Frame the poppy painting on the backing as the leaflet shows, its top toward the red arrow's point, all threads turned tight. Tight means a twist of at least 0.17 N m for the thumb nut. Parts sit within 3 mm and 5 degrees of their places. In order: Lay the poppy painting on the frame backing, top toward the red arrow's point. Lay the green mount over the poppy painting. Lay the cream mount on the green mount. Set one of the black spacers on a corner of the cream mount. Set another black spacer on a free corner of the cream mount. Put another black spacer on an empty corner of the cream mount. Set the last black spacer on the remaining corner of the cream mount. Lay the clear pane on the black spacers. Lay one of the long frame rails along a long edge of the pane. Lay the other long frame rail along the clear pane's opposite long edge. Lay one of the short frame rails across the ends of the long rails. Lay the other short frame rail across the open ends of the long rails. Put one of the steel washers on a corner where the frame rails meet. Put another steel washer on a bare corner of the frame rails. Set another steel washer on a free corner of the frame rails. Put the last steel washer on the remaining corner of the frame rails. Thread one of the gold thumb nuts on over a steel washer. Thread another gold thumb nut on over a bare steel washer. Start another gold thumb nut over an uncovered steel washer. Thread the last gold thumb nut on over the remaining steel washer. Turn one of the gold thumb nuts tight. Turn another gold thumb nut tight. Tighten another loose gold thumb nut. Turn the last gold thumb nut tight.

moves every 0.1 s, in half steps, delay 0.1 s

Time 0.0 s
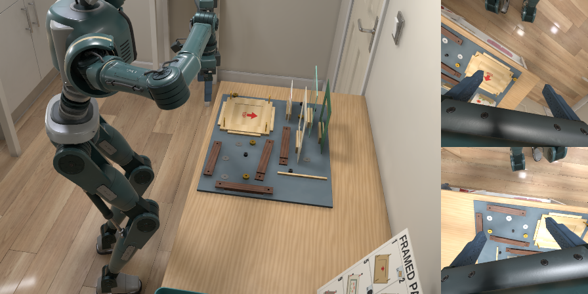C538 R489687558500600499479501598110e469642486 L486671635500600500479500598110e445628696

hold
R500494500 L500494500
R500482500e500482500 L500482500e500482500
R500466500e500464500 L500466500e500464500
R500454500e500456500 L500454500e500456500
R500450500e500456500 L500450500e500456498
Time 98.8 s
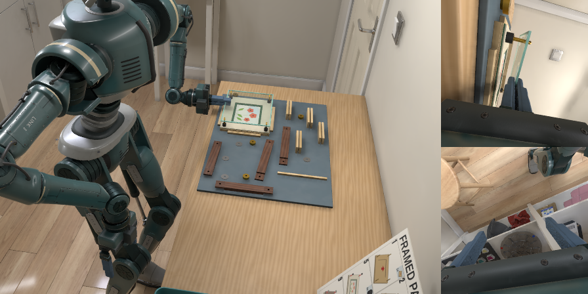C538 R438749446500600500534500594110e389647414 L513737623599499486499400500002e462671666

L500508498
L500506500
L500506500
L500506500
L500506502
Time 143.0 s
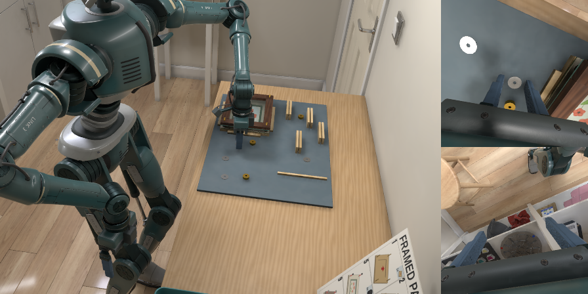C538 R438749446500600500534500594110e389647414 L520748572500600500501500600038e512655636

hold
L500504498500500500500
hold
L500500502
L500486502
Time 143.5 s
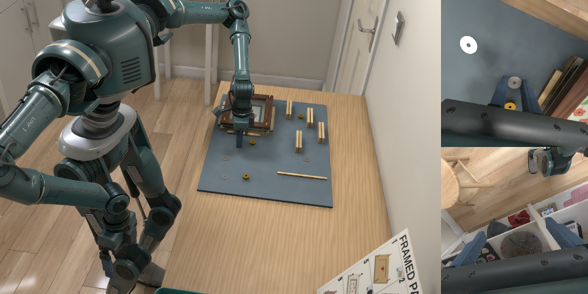C538 R438749446500600500534500594110e389647414 L520748572501600500501500600024e513655636

L499464506
L499440520
L497428541
L494440567
L493458590
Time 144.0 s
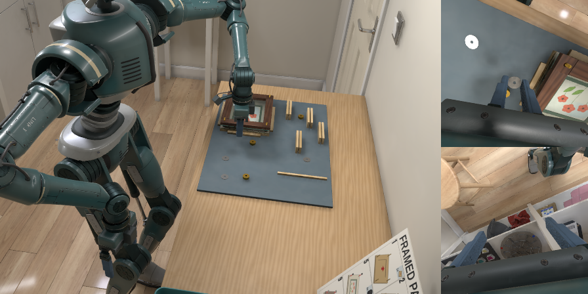C538 R438749446500600500534500594110e389647414 L520736577501600500501500600024e508649644

L492474600
L494482599
L495484603
L495486601500500500500
L493486602
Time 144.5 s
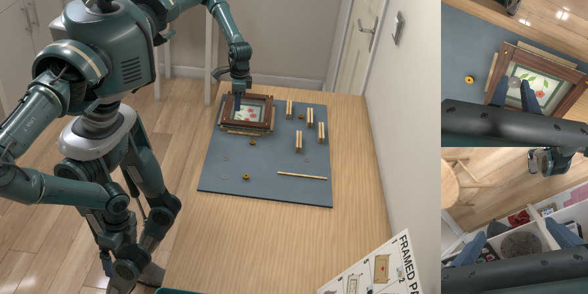C538 R438749446500600500534500594110e389647414 L518728603500600500501500600024e485644664

L493484604
L495484601e410496523
L494488599e417500516
L495496589e435502510
L497508569
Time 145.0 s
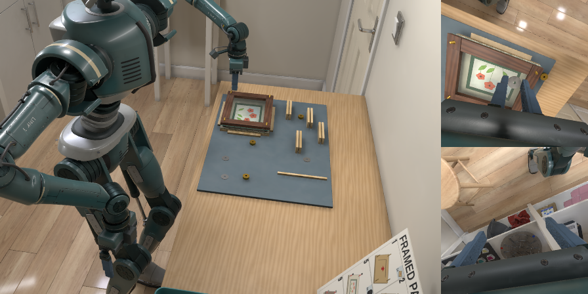C538 R438749446500600500534500594110e389647414 L516724632500600500501500600024e459643673

L499520538
L500528512
L500524502
L502514500
L502506498
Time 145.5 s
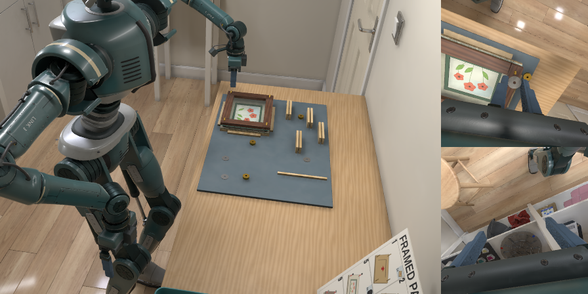C538 R438749446500600500534500594110e389647414 L515729642500600500501500600024e455642674

L500502498
hold
hold
hold
L498504500
L496508501
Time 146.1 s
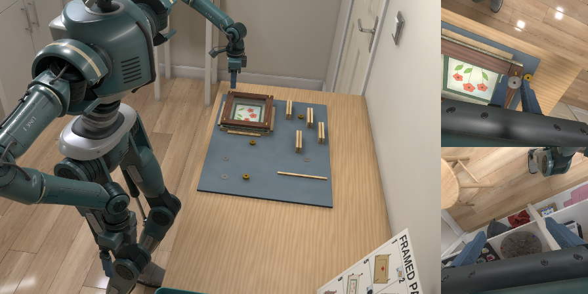C538 R438749446500600500534500594110e389647414 L515730642500600500501500600024e455642674

L494508501
L494508503
L496510502
L498510500
L498510500
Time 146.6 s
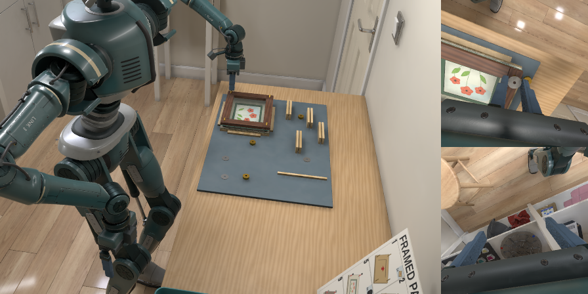C538 R438749446500600500534500594110e389647414 L514732642500600500501500600024e455642674

L500510500
L500510500
L500510500
L500510500
L500510500
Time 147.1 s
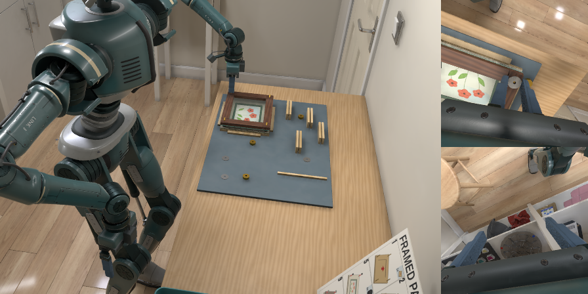C538 R438749446500600500534500594110e389647414 L514735642500600500501500600024e457642673

L500510500
L500510500
L500508500
L500506500
L500504500
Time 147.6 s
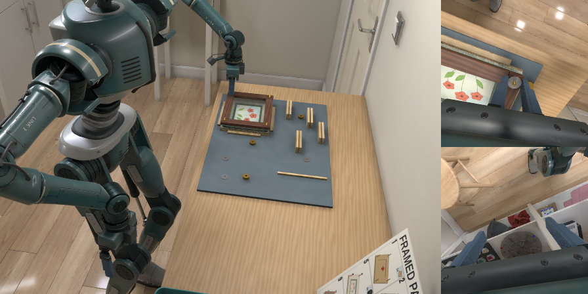C538 R438749446500600500534500594110e389647414 L514737642500600500501500600024e459642673

hold
hold
L500502500500500500510
L500502500500500500508
hold
hold
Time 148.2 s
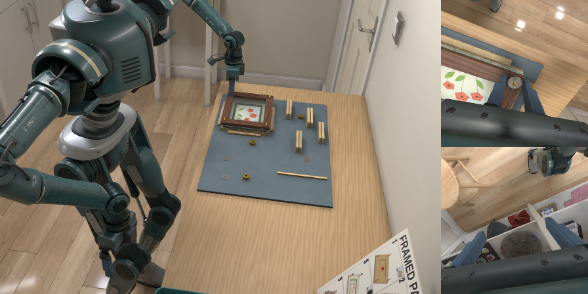C538 R438749446500600500534500594110e389647414 L514738642500600500501500600032e459642673

L500492498
L499476496
L499468474500500500506e488504502
L495472444e508506499
L494482420e533506494
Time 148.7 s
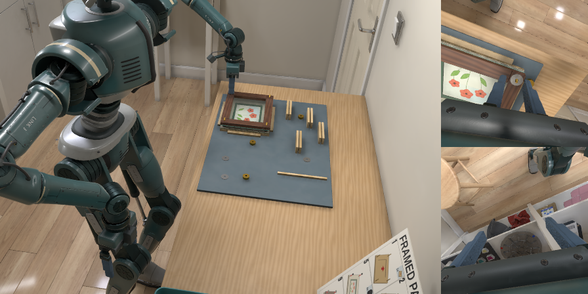C538 R438749446500600500534500594110e389647414 L514733639500600500501500600035e457642673

L494492408
L494498402
L492500402
L493500400
L494500402
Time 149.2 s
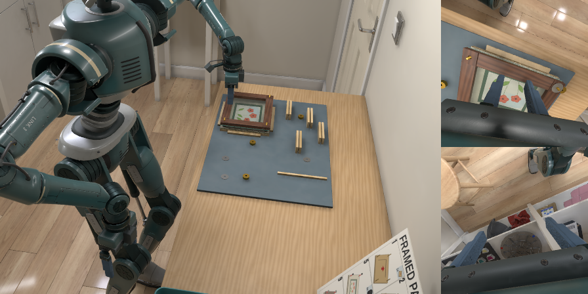C538 R438749446500600500534500594110e389647414 L512731614500600500501500600038e473644669

L494500402500500502500
L491500400
L492500402500500500500e592506428
L494500404e586502419
L494500402e580506411
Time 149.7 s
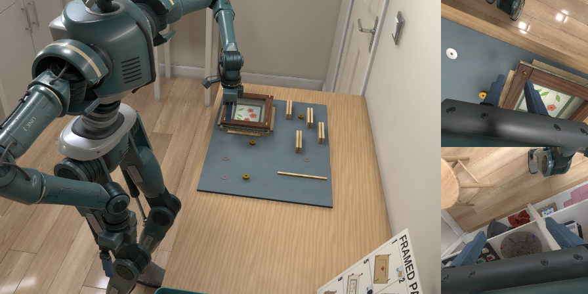C538 R438749446500600500534501594110e389647414 L510731587500600500501500600038e499646654

L493500400e569512409
L494500402500500500500
L494500402
L494516418
L497538448
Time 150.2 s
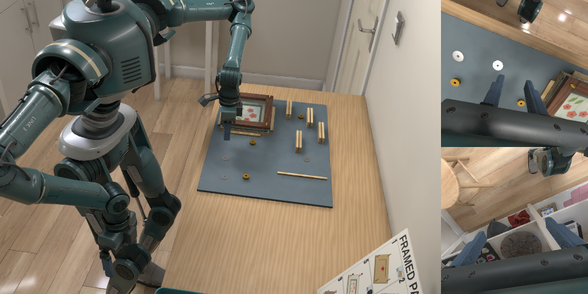C538 R438749446500600500534500594110e389647414 L509731559500600501501499600038e518649628

L499546474
L499538492
L500526498
L500518500
L500510502
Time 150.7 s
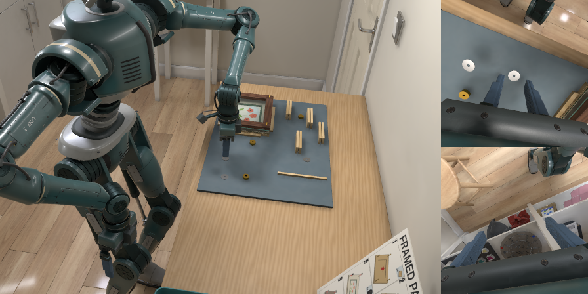C538 R438749446500600500534500594110e389647414 L508741551500600500501500600038e520655619

hold
hold
hold
L500512498
L502524498
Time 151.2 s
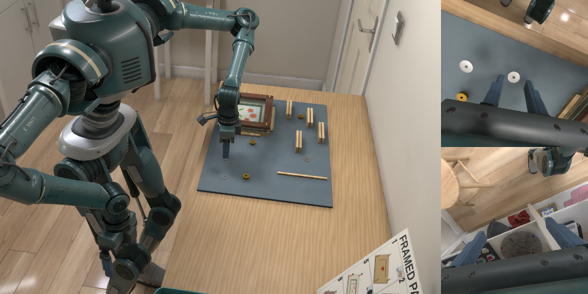C538 R438749446500600500534500594110e389647414 L508743552500600500501500600038e520656619

L502526498
L500518500
L500512500
L500508500
hold
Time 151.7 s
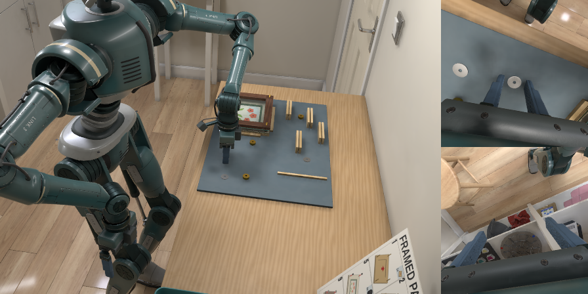C538 R438749446500600500534500594110e389647414 L508748551500600500501500600038e520659617

L500504500
hold
L500504500500500500462
hold
hold
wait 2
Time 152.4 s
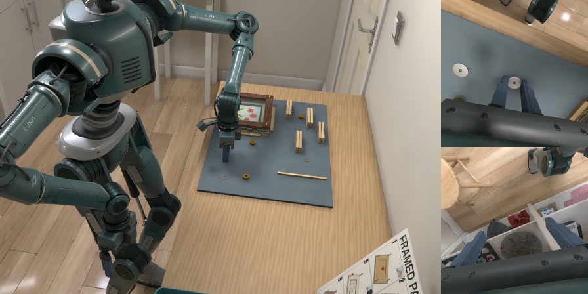C538 R438749446500600500534500594110e389647414 L508748551500600500501500600023e520659617

hold
L501496504
L499480510
L500466530
L502460560
L502460582
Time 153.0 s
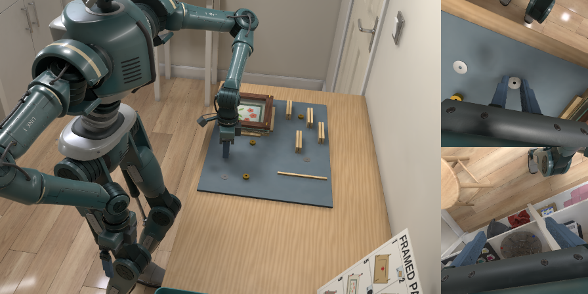C538 R438749446500600500534500594110e389647414 L508744554500600500501500600022e519657622

L499460591e457460594
L500460595e446460596
L502460595
L499462591
L500466581
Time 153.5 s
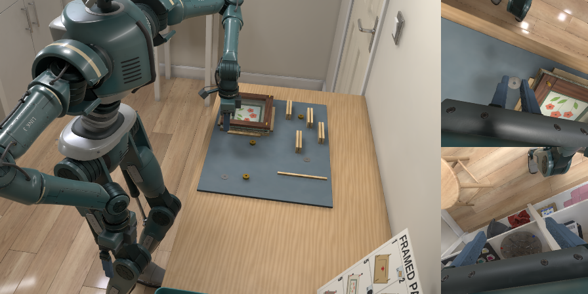C538 R438749446500600500534500594110e389647414 L509732579501600500501500600022e505647648

L500478563
L501494536
L502506518
L503512506
L500510502
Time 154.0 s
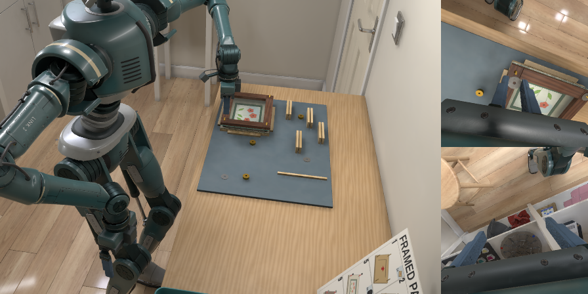C538 R438749446500600500534500594110e389647414 L508728594500600500501500600022e491644661

hold
hold
hold
L500502500
L498506498
L494510499
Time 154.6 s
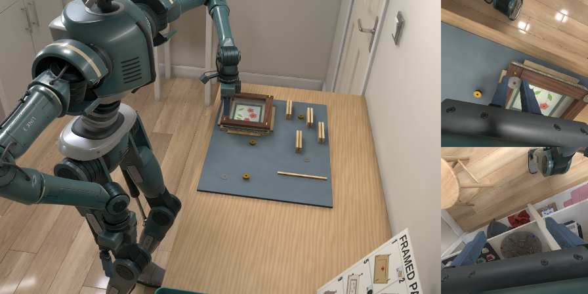C538 R438749446500600500534500594110e389647414 L508730594501600500501500600022e491645660

L494510501
L496510501
L496510501
L498510500
L500510500
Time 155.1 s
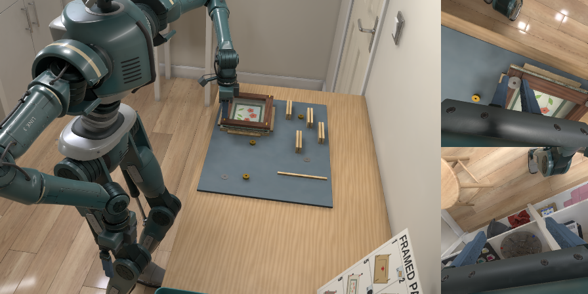C538 R438749446500600500534500594110e389647414 L507732594500600500501500600022e492645660

L500510500
L500510500
L500510500
L500510500
L500510500
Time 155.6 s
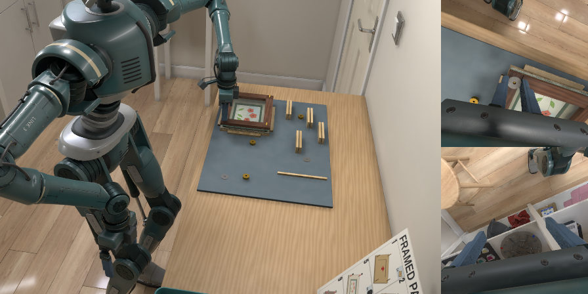C538 R438749446500600500534500594110e389647414 L507735594500600500501500600022e493646659

L500512500
L500510500
L500508500
hold
hold
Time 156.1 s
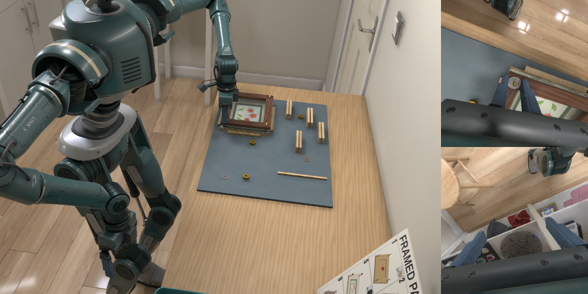C538 R438749446500600500534500594110e389647414 L507738594500600500501500600022e494647658

L500502500500500500510
hold
hold
hold
L500498498
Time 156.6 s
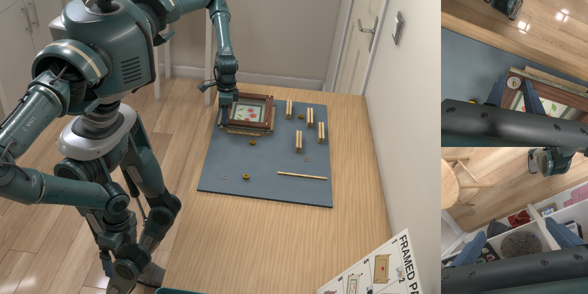C538 R438749446500600500534500594110e389647414 L507738594501600500501500600032e494647658

L499484496
L500468488500500500506
L501466460e530488480
L501474429
L501492411
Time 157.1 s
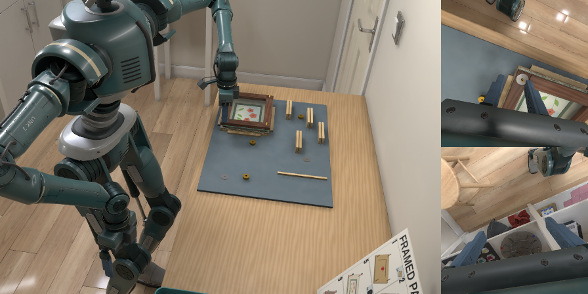C538 R438748446500600500534500594110e389647414 L507732587501600500501500600038e496646656

L499508399
L499512397
L499512397e561518393
L499512397e549516397
L501512397e539516392
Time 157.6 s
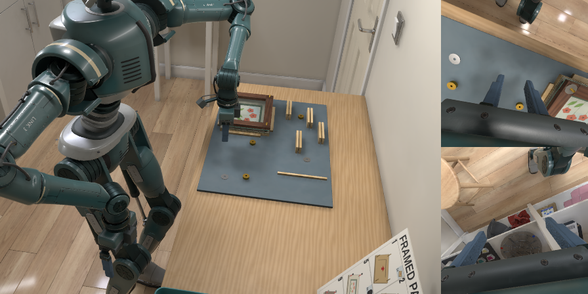C538 R438749446500600500534500594110e389647414 L507734557500600501501499600038e519650625

L501514397e529518394
L499512399e518522401
L500510407
L500512421
L500520450
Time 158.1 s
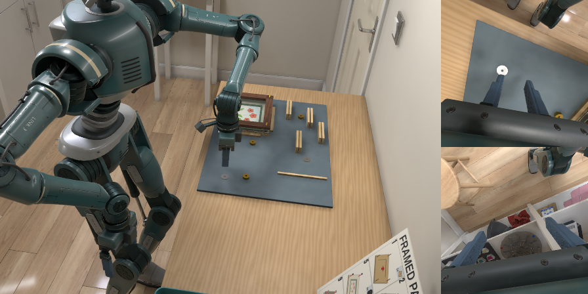C538 R438749446500600500534500594110e389647414 L507737532500600500501500600038e523655602

L499526480
L501522496
L502514502
hold
hold
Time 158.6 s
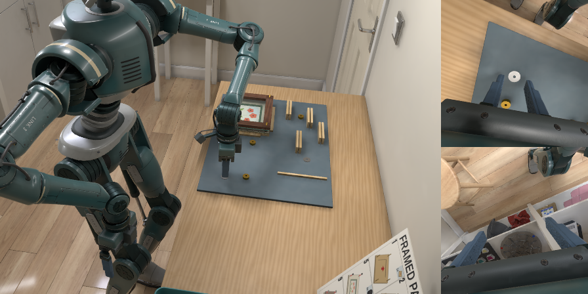C538 R438749446500600500534500594110e389647414 L507742528500600500501500600038e523659595

L500500500
hold
L500502500
L500512500
L498524498
L498526498
L500520500
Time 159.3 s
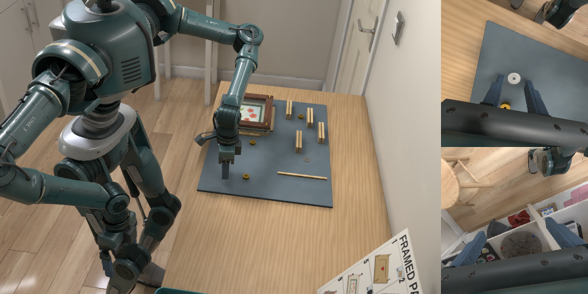C538 R438749446500600500534500594110e389647414 L507745528500600500501500600038e522660595

L500514500
L500508500
L500506500500500500462
hold
hold
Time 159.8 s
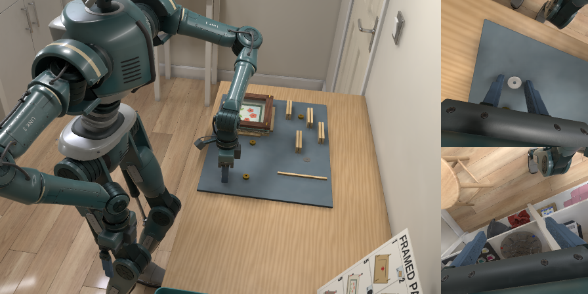C538 R438749446500600500534500594110e389647414 L507748528500600500501500600036e522662594

hold
hold
hold
L500502502
L505490509
L513474521
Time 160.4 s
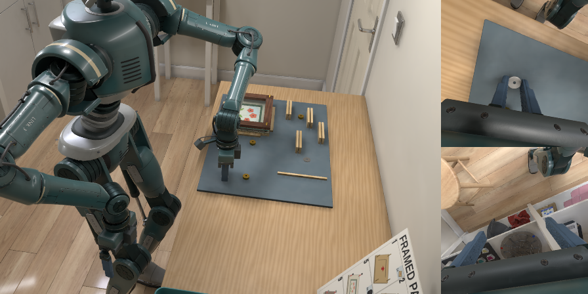C538 R438749446500600500534500594110e389647414 L507748528500600500501500600022e522662594

L528466543
L545470569
L555474584
L558474589
L555474588
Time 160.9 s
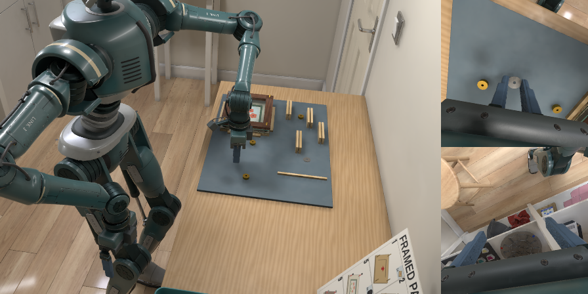C538 R438749446500600500534500594110e389647414 L518740544500600500501500600022e522655610

L557474587
L555474588e475468572
L557472587
L557474587
L557474586
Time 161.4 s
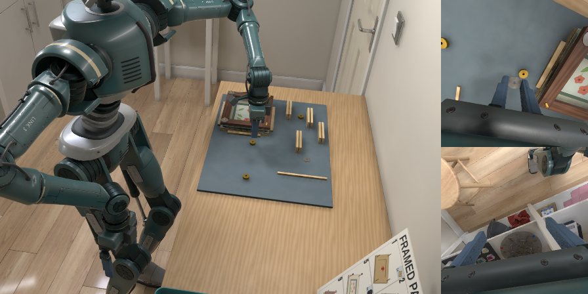C538 R438749446500600500534500594110e389647414 L534732569500600500501500600022e515647633

L552476580
L547480573
L533490552
L520502530
L509510511
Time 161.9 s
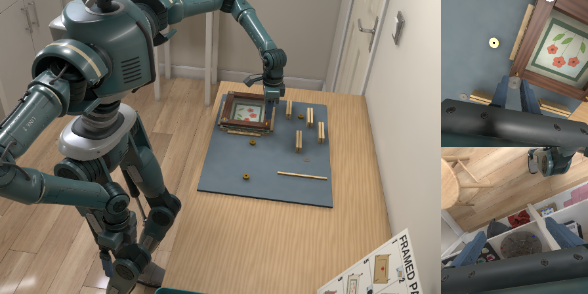C538 R438749446500600500534500594110e389647414 L545727588500600500501500600022e507644645

L502512502
hold
L500502500
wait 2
L498502498
L496506499
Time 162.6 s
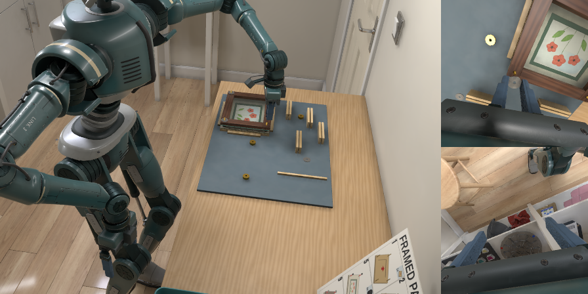C538 R438749446500600500534500594110e389647414 L546729589500600501501499600022e507645645

L494510499498500500500
L494510501
L496510501
L496510501
L498510500
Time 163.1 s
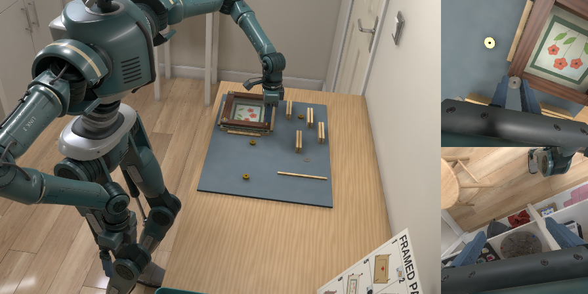C538 R438749446500600500534500594110e389647414 L545732589500600500501500600022e507646646

L500510500
L500510500
L500512500
L500512500
L500510500
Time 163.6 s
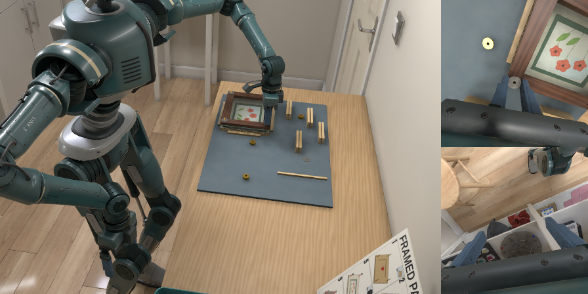C538 R438749446500600500534500594110e389647414 L545735589500600500501500600022e507647645

L500510500
L500510500
L500510500
L500508500
hold
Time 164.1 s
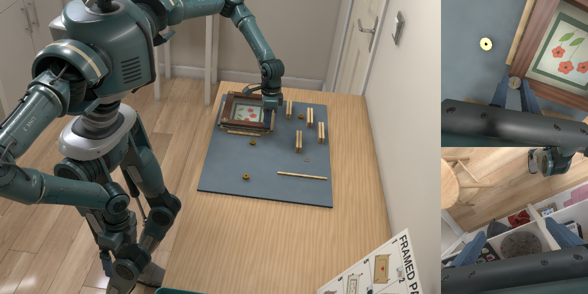C538 R438749446500600500534500594110e389647414 L545738589500600500501500600022e508648644

hold
hold
L500500500500500500510
hold
hold
hold
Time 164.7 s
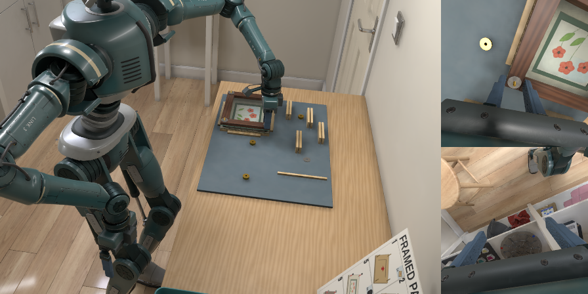C538 R438749446500600500534500594110e389647414 L545738589500600500501500600032e508648644

L500492498
L501476496e500484502
L514466484500500500506
L536468463
L552484445
L560500434
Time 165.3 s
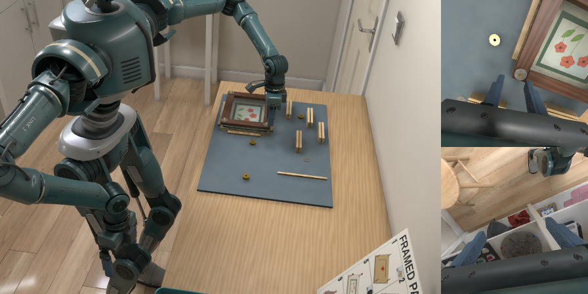C538 R438749446500600500534500594110e389647414 L550731583500600500501500600038e513646638

L564512429
L566514429
L567514427
L567514427
L560516434
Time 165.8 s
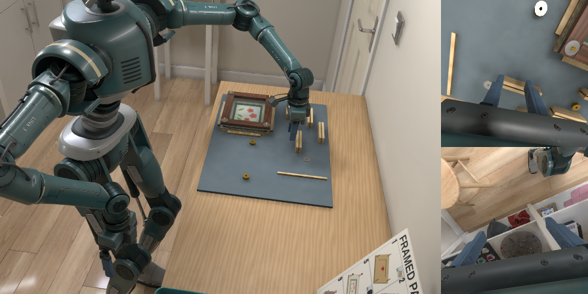C538 R438749446500600500534501594110e389647414 L566734566499600500501500600038e521650618

L552516445
L536520463
L518524482
L505524495
L502516502
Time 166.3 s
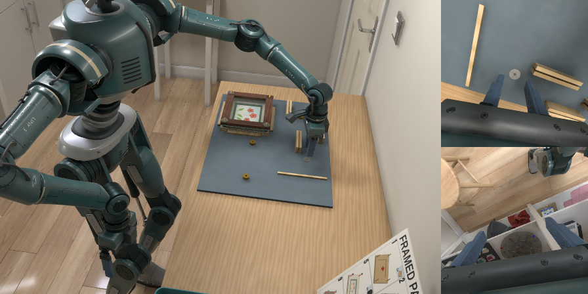C538 R438749446500600500534500594110e389647414 L577740553499600500501500600038e523658596

L500510502500500498500
hold
hold
hold
L500512500
